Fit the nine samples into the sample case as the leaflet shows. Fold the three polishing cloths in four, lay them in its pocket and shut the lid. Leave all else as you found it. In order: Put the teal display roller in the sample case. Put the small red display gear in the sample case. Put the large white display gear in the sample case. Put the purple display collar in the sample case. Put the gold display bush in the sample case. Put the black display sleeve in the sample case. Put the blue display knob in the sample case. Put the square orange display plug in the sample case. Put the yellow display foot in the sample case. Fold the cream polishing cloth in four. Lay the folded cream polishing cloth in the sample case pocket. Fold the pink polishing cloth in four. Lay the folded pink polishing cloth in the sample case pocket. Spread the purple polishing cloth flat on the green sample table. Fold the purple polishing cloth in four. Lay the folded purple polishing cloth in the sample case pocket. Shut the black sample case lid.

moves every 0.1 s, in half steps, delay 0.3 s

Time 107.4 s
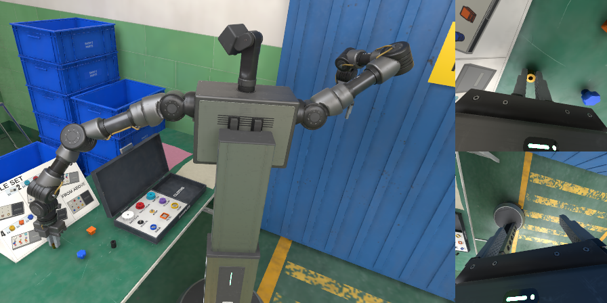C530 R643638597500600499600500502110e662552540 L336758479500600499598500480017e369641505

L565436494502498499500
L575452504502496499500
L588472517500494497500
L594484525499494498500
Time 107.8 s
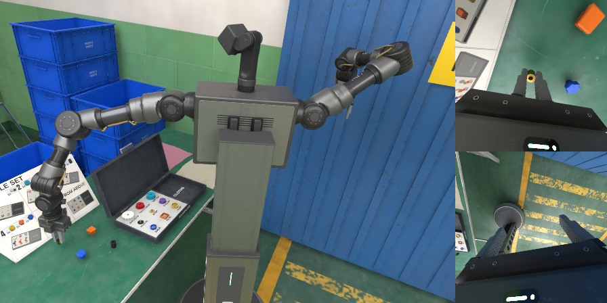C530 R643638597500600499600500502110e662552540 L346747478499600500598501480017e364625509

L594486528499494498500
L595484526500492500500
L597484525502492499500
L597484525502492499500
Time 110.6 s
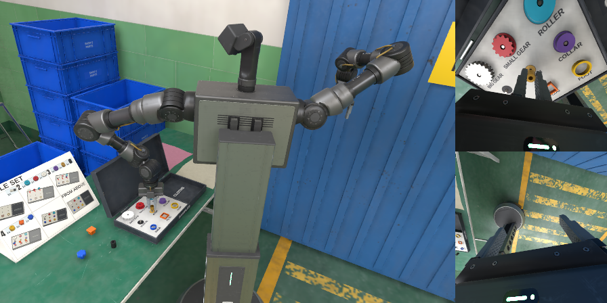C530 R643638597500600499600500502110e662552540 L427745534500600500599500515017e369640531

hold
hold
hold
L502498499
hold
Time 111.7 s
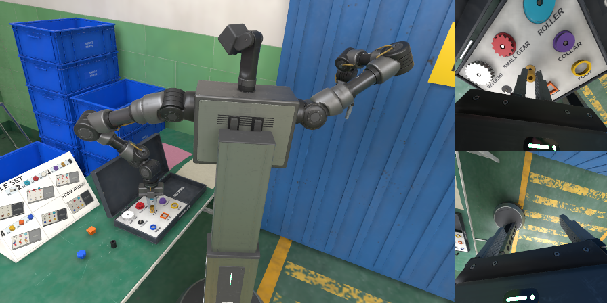C530 R643638597500600499600500502110e662552540 L427745533500600500599500515017e369640531

L500508500
L500508500
L500508500
L500508500
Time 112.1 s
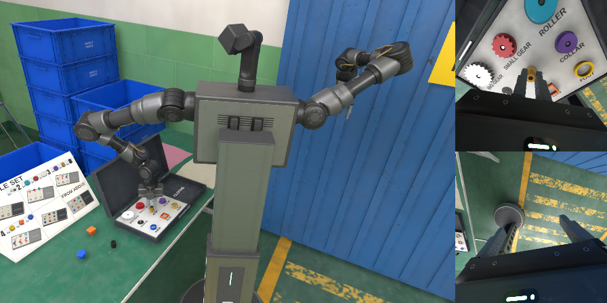C530 R643638597500600499600500502110e662552540 L427747533500600500599500515017e370641531

L500508500
L500508500
L500508500
L500508500
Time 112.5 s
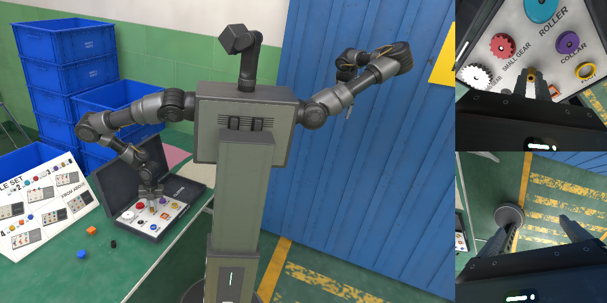C530 R643638597500600499600500502110e662552540 L427748533500600500599500515017e370642531

L500512500
L500514500
hold
L500514500
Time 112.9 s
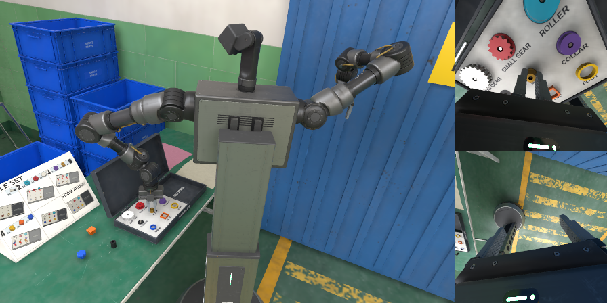C530 R643638597500600499600500502110e662552540 L427749533500600500599500515017e370642531

hold
hold
hold
L500506500
L500502500500500500516
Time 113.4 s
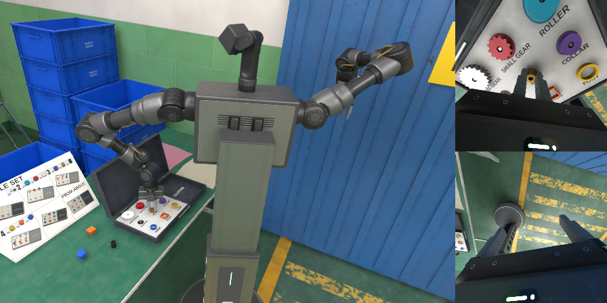C530 R643638597499600499600501502110e662552540 L427749533500600500599500515017e370643531

hold
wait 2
L500496500
L500484500
L499470498
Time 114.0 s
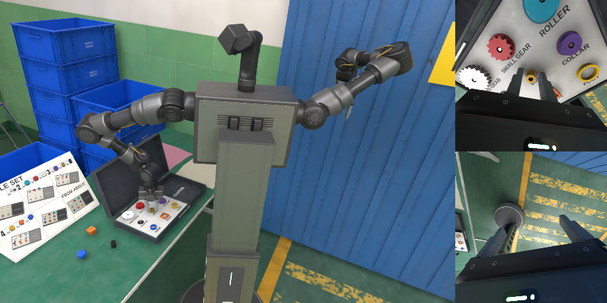C530 R642638597500600499600500502110e662552540 L427750534500600500599500515033e370643531

L496454495
L495448494
L498462494
hold
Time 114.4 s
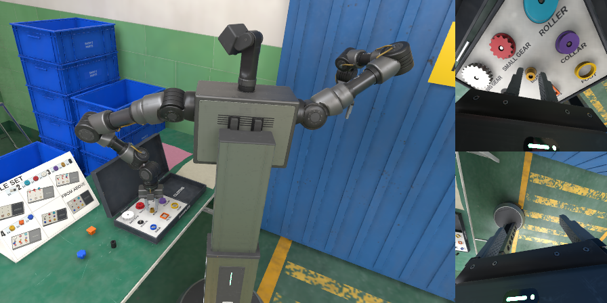C530 R643638597500600499600500502110e662552540 L426746533500600500599500515033e369639531

hold
hold
hold
hold
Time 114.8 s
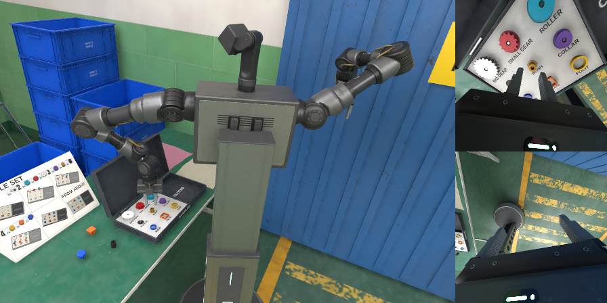C530 R643638597500600499600500502110e662552540 L426739532500600500599500515033e368636530

L482498471500502500503
L465496443
L454494427500502500500
L453494428502504499503
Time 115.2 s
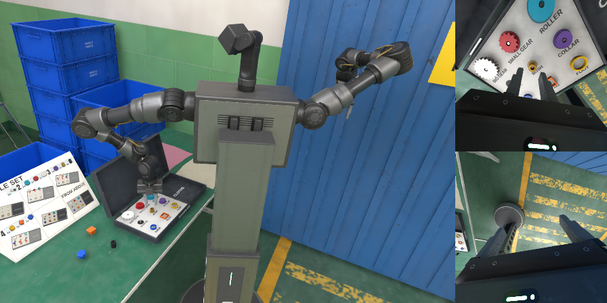C530 R643638597500600499600500502110e662552540 L426740532500600500599500515033e367635528

L453494428
L454494432500504500500
L456494432500504500500
L455496431500504500500
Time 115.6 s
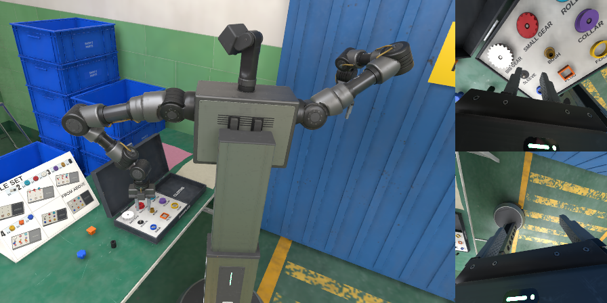C530 R643638597500600499600500502110e662552540 L417739518500600500599500513038e364626518

L455504431500504500500
L456514432502504499503
L460520434
L460522434500502500500
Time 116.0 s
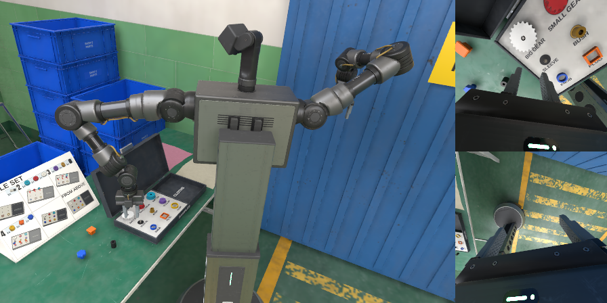C530 R643638597500600499600500502110e662552540 L408738504500600499599500510038e363621513

L460522434500504500500
L463518440
L476510460
L490504485
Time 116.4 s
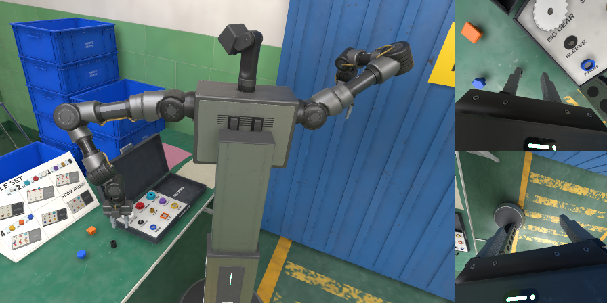C530 R643638597500600499600500502110e662552540 L400742491501600500600499508041e363623511

hold
hold
hold
hold
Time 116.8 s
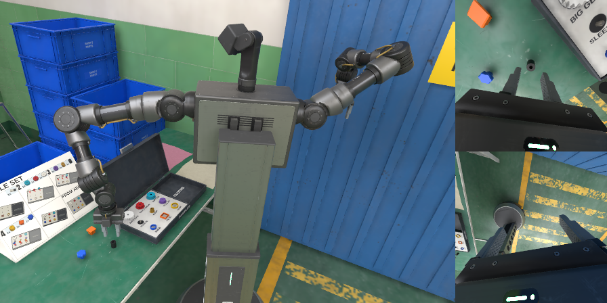C530 R643638597500600499600500502110e662552540 L395744484501600500600499507041e364625510

hold
L500502500
hold
L501500502
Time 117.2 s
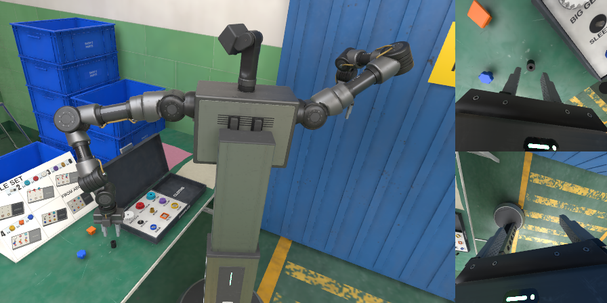C530 R643638597500600499600500502110e662552540 L396744484501600500600499507041e364625510

hold
hold
L500538500500502503495e509540508
L499572498e518568506
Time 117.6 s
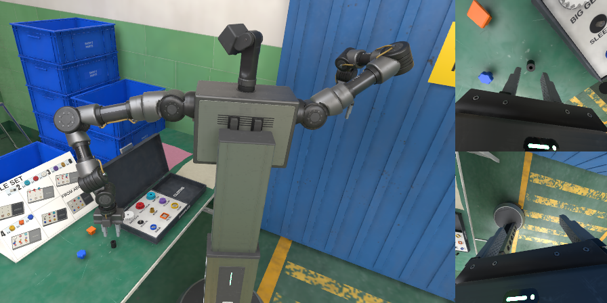C530 R643638597500600499600500502110e662552540 L396744484501600500600499507041e364625510

L501576502
L499552498
L500526500
hold
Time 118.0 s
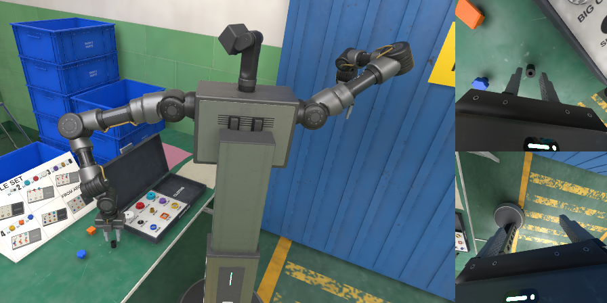C530 R643638597500600499600500502110e662552540 L396754484500600500600500506036e366635511

hold
L502498499500500500464
hold
L500500500
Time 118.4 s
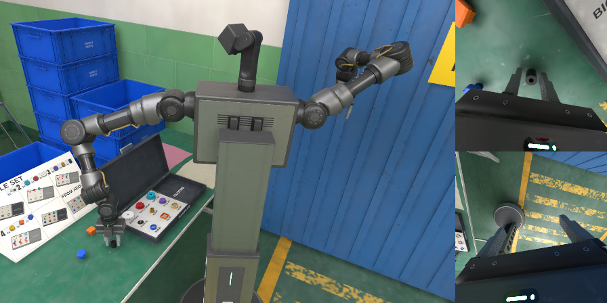C530 R643638597500600499600500502110e662552540 L396758484500600500600500506036e367637511

hold
hold
hold
hold
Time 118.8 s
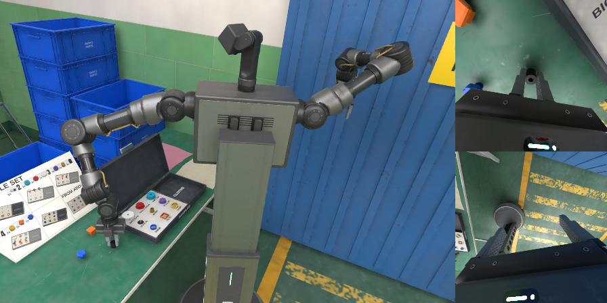C530 R643638597500600499600500502110e662552540 L396757484500600500600500506021e367637511

hold
L504474505
L507448509
L507430512
L511434517
L526450536
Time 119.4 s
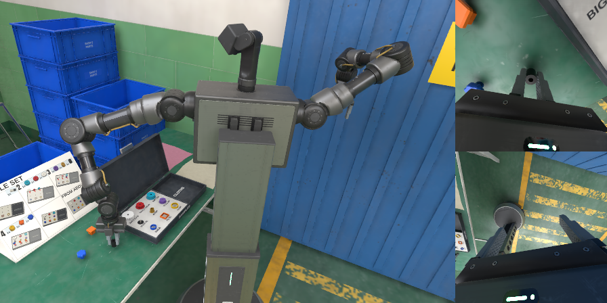C530 R642638597500600499600500502110e662552540 L396753485499600500600501506021e366633511

L542470556
L554482567
L553484570
L550490565
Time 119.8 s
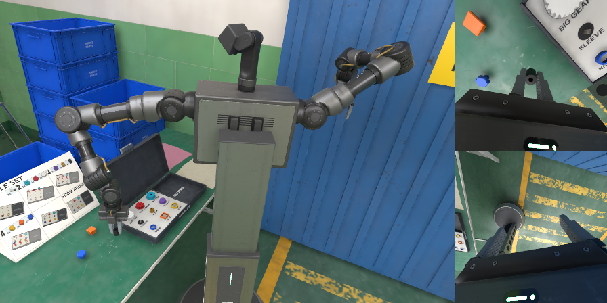C530 R643638597500600499600500502110e662552540 L401742492499600500600501506021e364625512

L545498559
L542504556
L538504551
L527508537
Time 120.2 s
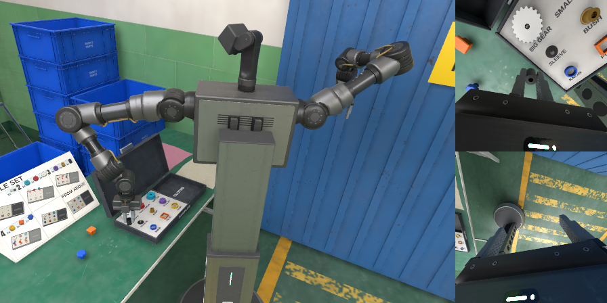C530 R643638597500600499600500502110e662552540 L411740505499600500600501506021e364626514

L515514522
L507520512
L507518509
L505512506
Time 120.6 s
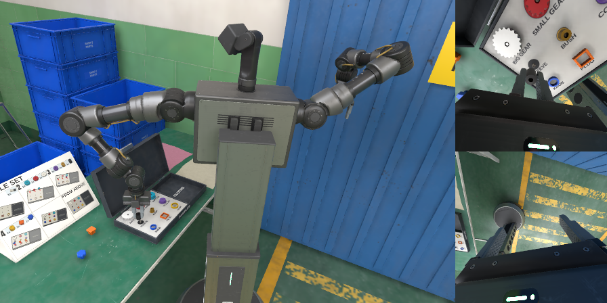C530 R643638597500600499600500502110e662552540 L417742513499600500600501506021e365630517

hold
L500500500
hold
hold
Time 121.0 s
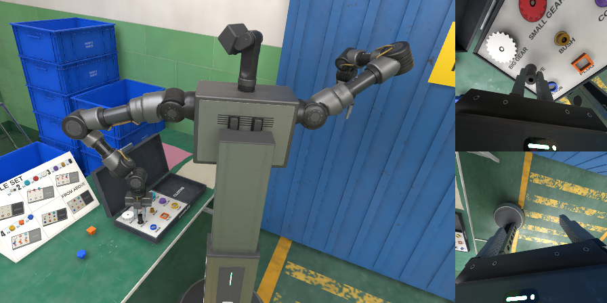C530 R643638597500600499600500502110e662552540 L418744514500600500600500506021e365632518

hold
hold
L499500498
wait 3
L500502500
L500506500
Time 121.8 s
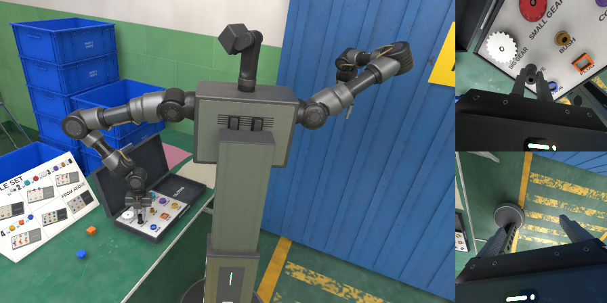C530 R643638597500600499600500502110e662552540 L418744514500600500600500506021e365632518

L500508500
L500508500
L500508500
L500508500
L500508500
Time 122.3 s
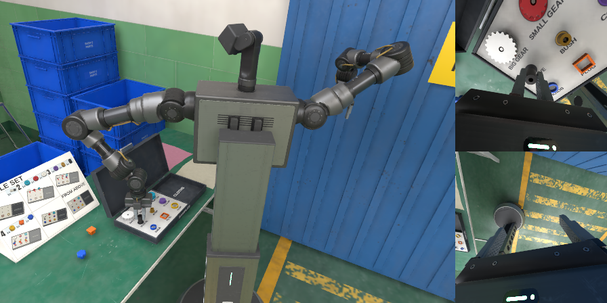C530 R643638597500600499600500502110e662552540 L418746514500600500600500506021e366633518

L500508500
L500508500
L500508500
L500508500
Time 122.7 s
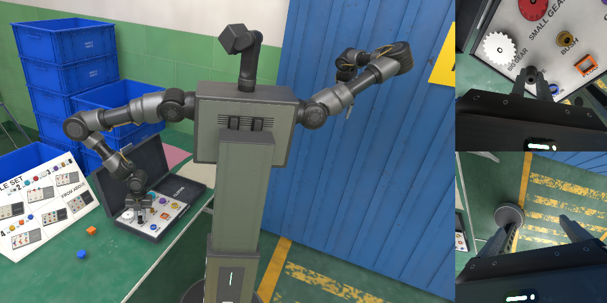C530 R643638597500600499600500502110e662552540 L418747514500600500600500506021e366635519

L502508499
L502510499
L502512499
hold
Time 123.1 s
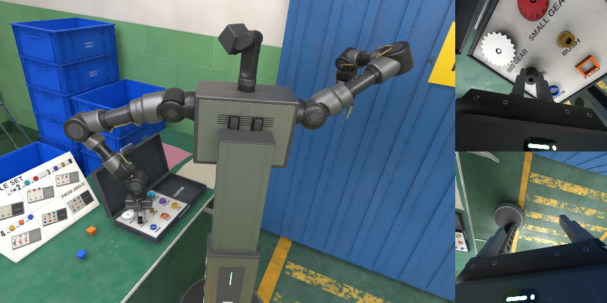C530 R643638597500600499600500502110e662552540 L418748514499600500600501506021e366635519

hold
hold
L502506499
L502500499500500500516
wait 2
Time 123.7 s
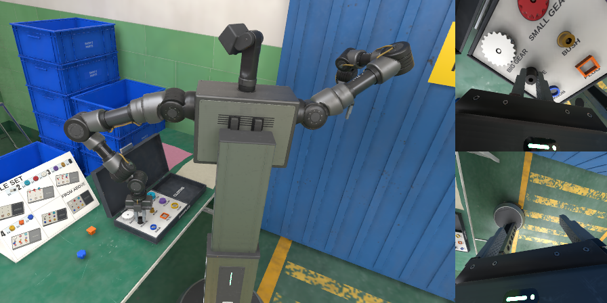C530 R643638597499600499600501502110e662552540 L418748514499600500600501506021e366635519

L500498500
L500494500
L500480500
L499462498
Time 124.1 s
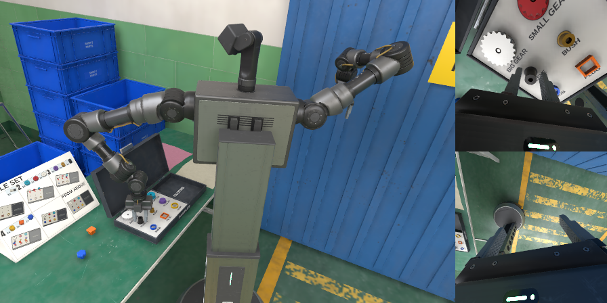C530 R643638597500600499600500502110e662552540 L418748514499600500600501506037e366636519

L496446495
L495446494
L496464495
hold
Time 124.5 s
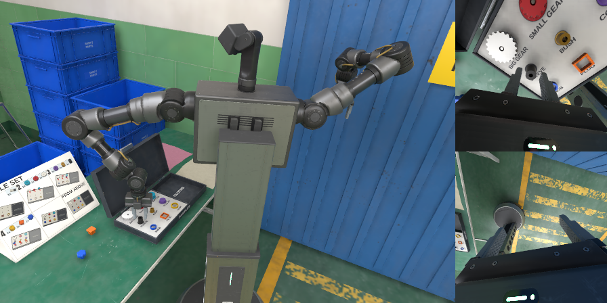C530 R643638597500600499600500502110e662552540 L418743514499600500600501506037e365633518

L500498500
hold
hold
L469500468500500500504
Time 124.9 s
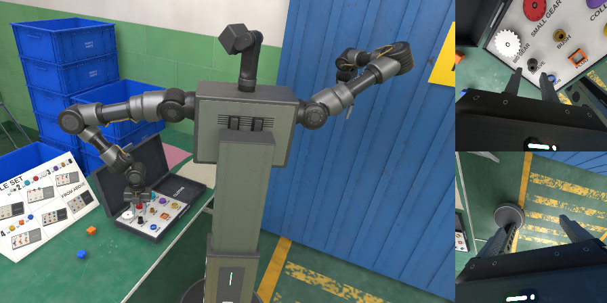C530 R643638597500600499600500502110e662552540 L417737513499600500600501506037e364626516

L439502439499500498508
L418502420
L419502421502500499505
L419500421
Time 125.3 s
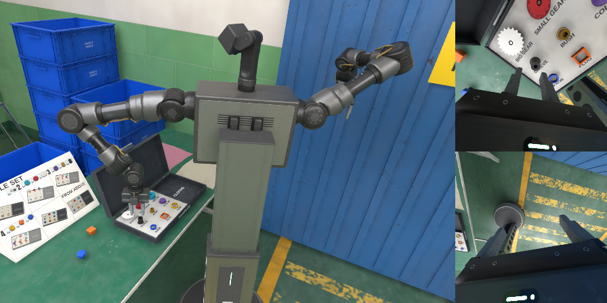C530 R643638597500600499600500502110e662552540 L412737507499600499600501506045e363622514

L420500423
L420508426
L420516428500500500505
L419520427
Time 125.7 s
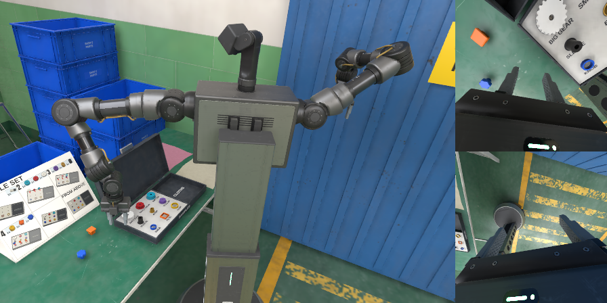C530 R643638597500600499600500502110e662552540 L395738491500600500600500506050e362617511

L419520427
L419520427e508544491
L425520432e510546487
L452512459
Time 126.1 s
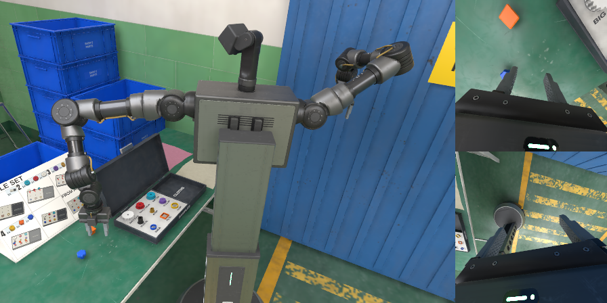C530 R643638597500600499600501502110e662552540 L379741477501600500600499506055e363620509

L481504479498500501503
L499500498
hold
hold
